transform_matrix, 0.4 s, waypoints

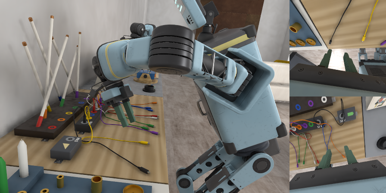R 478 -348 250, 10 1 -100, 1 -100 -1, 42. L 400 303 139, -46 20 -87, -39 -92 0, 39. Base. Camera 325 975 421, 4 -96 -27, -99 -7 9
right matrix: 0.995 0.009 0.099 0.478 0.008 -1.000 0.007 -0.348 0.099 -0.006 -0.995 0.250; gripper: 0.042
left matrix: 0.797 -0.391 -0.461 0.400 -0.338 -0.920 0.197 0.303 -0.501 -0.001 -0.865 0.139; gripper: 0.039
base: 0.000 0.000 0.000

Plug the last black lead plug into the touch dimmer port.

right matrix: 0.995 0.009 0.099 0.478 0.008 -1.000 0.006 -0.348 0.099 -0.005 -0.995 0.250
left matrix: 0.604 -0.479 -0.636 0.353 -0.329 -0.878 0.348 0.364 -0.725 -0.001 -0.688 0.104; gripper: 0.043
